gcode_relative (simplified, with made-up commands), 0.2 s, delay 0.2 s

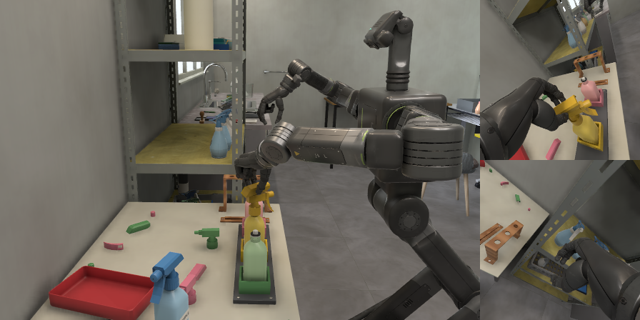R 360 -338 303, 1 0 -100, 100 0 1, 31, tips 15 24 124, 24 69 126, 6 70 125, -10 40 66, -21 39 59. L 425 210 220, 6 -30 -95, -53 79 -29, 19, tips 15 -29 124, 24 -63 126, 6 -63 125, -10 -43 56, -22 -42 51. Base. Camera 433 1214 564, 3 -96 -26, -100 -3 0

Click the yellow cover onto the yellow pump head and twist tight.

T1 G91 G1 X0.0 Y0.0 Z0.0 A0.0 B0.0 C0.0 S30.7
T2 G91 G1 X0.4 Y-0.9 Z-1.5 A0.0 B0.0 C0.0 S4.2
